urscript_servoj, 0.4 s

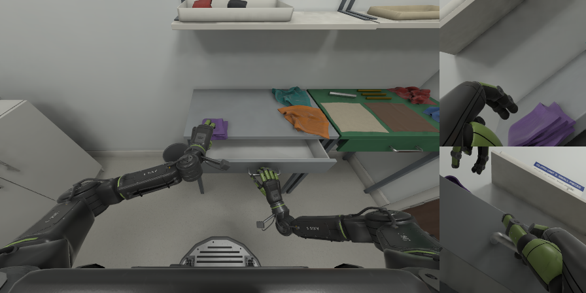R joints 34 44 -105 83 -90 -79 149, 440 -183 650, 87 28 -41, 39 12 91, 0, tips 64 96 80, 22 81 105, 4 84 111, -13 79 105, -32 69 91. L joints 45 31 -72 116 -23 -68 76, 534 38 832, 66 -11 -74, -73 13 -67, 65, tips 15 -7 124, 24 -87 125, 7 -87 125, -10 -40 66, -21 -39 59. Torso joints 317. Base. Head 0 50. Camera 100 -1 1281, 64 0 -77, 0 -100 0
servoj([0.5876, 0.7737, -1.8390, 1.4568, -1.5680, -1.3776, 2.5932]) # right
rq_move(255) # right
set_thumb([0.064, 0.096, 0.080]) # right
set_index([0.022, 0.081, 0.105]) # right
set_middle([0.004, 0.084, 0.111]) # right
set_ring([-0.013, 0.079, 0.105]) # right
set_little([-0.032, 0.069, 0.091]) # right
servoj([0.7770, 0.5422, -1.2570, 2.0219, -0.3944, -1.1930, 1.3293]) # left
rq_move(83) # left
set_thumb([0.015, -0.007, 0.124]) # left
set_index([0.024, -0.087, 0.125]) # left
set_middle([0.007, -0.087, 0.125]) # left
set_ring([-0.010, -0.040, 0.066]) # left
set_little([-0.021, -0.039, 0.059]) # left
set_torso([0.317])
set_base([0.000, 0.000, 0.0000])
set_head([-0.0002, 0.8701])

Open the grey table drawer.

servoj([0.5636, 0.7818, -1.8458, 1.4697, -1.5909, -1.4110, 2.5827]) # right
set_index([0.022, 0.076, 0.102]) # right
set_little([-0.031, 0.069, 0.091]) # right
servoj([0.7770, 0.5421, -1.2572, 2.0234, -0.3950, -1.1945, 1.3288]) # left
rq_move(82) # left
set_middle([0.007, -0.086, 0.125]) # left
set_little([-0.021, -0.040, 0.058]) # left
set_base([0.000, 0.000, -0.0001])
